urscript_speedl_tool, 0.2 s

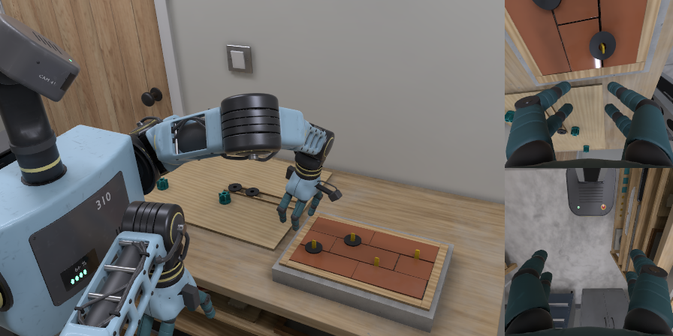R -162 620 525, 0 100 0, 48 0 88, 112, tips 19 -66 131, 19 66 131, -19 66 131, -19 -66 131. L 59 717 956, -18 98 13, -61 0 -79, 50, tips 19 33 131, 19 -33 131, -19 -32 131, -19 33 131. Base. Camera 832, -4 52 86, 100 7 0

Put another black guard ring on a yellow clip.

speedl(in_tool([0.000, 0.005, 0.000, 0.00, 0.00, 0.00]), a=5) # right
rq_move(0) # right
set_thumb([0.000, 0.000, 0.000]) # right
set_index([0.000, 0.000, 0.000]) # right
set_middle([0.000, 0.000, 0.000]) # right
set_ring([0.000, 0.000, 0.000]) # right
speedl(in_tool([-0.211, -0.110, 0.061, -0.01, -0.02, -0.12]), a=5) # left
rq_move(139) # left
set_thumb([0.000, 0.000, 0.000]) # left
set_index([0.000, 0.000, 0.000]) # left
set_middle([0.000, 0.000, 0.000]) # left
set_ring([0.000, 0.000, 0.000]) # left
set_base([0.000, 0.000, 0.00])
